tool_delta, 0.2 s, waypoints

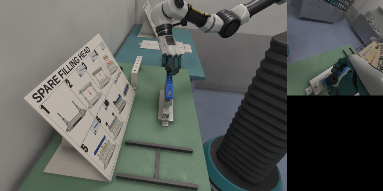R 130 334 651, -2 100 0, 39 0 -92, 32, tips 15 23 124, 24 70 125, 6 70 125, -10 41 66, -22 39 59. Base. Camera 470, 3 59 81, 100 -6 0

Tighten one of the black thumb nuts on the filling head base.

R500500500500500501499t500500500i500500500m500499500r500500499l500500500 B500500500
